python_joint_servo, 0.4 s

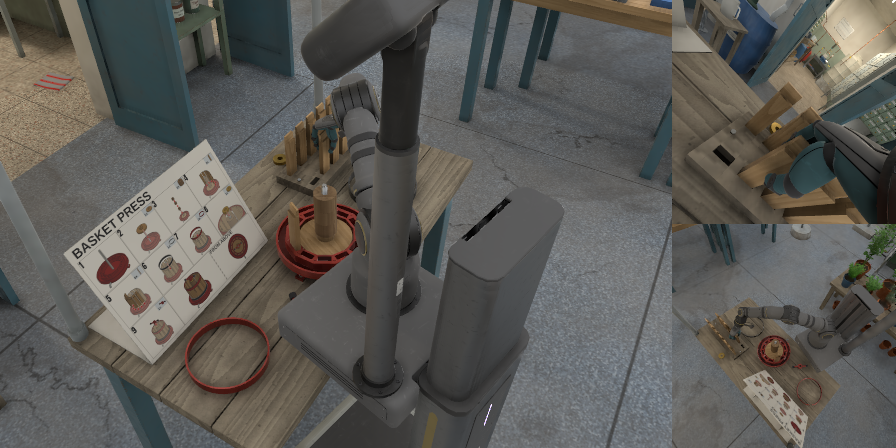R joints 30 57 -21 72 69 50 -97, 524 -309 106, 0 0 -100, 98 21 0, 22, tips 13 22 104, 17 56 106, 3 57 106. Torso joints 589. Base. Camera -400 620 1108, 49 -52 -70, -73 -69 0
arm.servo_j([0.522, 0.993, -0.375, 1.260, 1.200, 0.867, -1.691])
arm.gripper.move(0.022)
arm.move_thumb(0.013, 0.022, 0.104)
arm.move_index(0.017, 0.056, 0.106)
arm.move_middle(0.003, 0.057, 0.106)
torso.move(0.589)
base.move(0.000, 0.000, 0.000)

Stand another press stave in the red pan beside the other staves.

arm.gripper.move(0.007)
arm.move_thumb(0.013, 0.028, 0.104)
arm.move_index(0.017, 0.045, 0.105)
arm.move_middle(0.003, 0.047, 0.105)
